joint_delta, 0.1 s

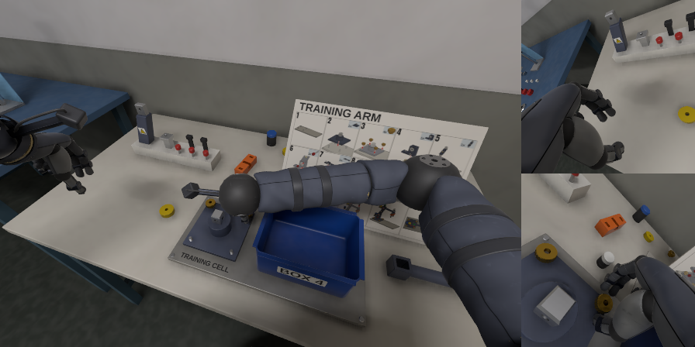R joints 81 10 -94 107 43 -96 102, 477 51 43, 0 0 -100, 100 -10 0, 35, tips 15 22 124, 24 72 126, 6 71 125, -10 40 61, -21 40 55. L joints 129 86 -110 132 69 -89 68, 430 379 203, 0 0 -100, -91 -42 0, 38, tips 15 -20 124, 24 -73 125, 6 -73 125, -10 -40 66, -22 -39 60. Torso joints 568. Base. Head 2 44. Camera 132 3 523, 71 3 -70, 4 -100 0

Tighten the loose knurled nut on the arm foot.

R504519496514495540453501t500500500i500500500m500500500r500501504l500500502 L500499500500500499501501t500500500i500501500m500499500r500500500l500500499 B500500500
